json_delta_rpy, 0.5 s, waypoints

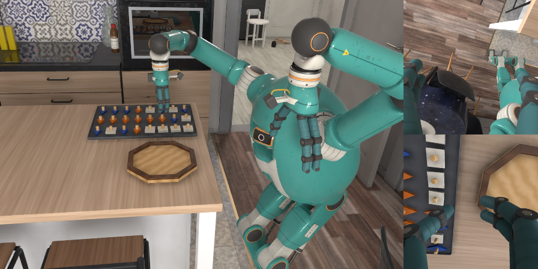R 465 -215 153, 0 4 -100, 3 100 4, 37, tips 0 -33 146, 12 21 147, -12 21 147. L 336 425 321, 0 0 -100, 0 -100 0, 126, tips 0 75 145, 12 -74 147, -12 -74 147. Base. Camera 752 968 702, -31 -82 -48, -94 34 3

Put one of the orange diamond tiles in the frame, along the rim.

{"right": {"position": {"x": 59.8, "y": -85.3, "z": -53.0}, "rotation": {"roll": -2.2, "pitch": -0.2, "yaw": 1.6}, "grip": 0.13, "thumb": {"thumb_x": 0.0, "thumb_y": 12.1, "thumb_z": -1.2}, "index": {"index_x": 0.0, "index_y": -4.0, "index_z": -1.2}, "middle": {"middle_x": 0.0, "middle_y": -4.0, "middle_z": -1.2}}, "left": {"position": {"x": 0.0, "y": 0.2, "z": -0.2}}, "base": {"forward": -0.1, "left": -0.2, "turn_left": 0.0}}
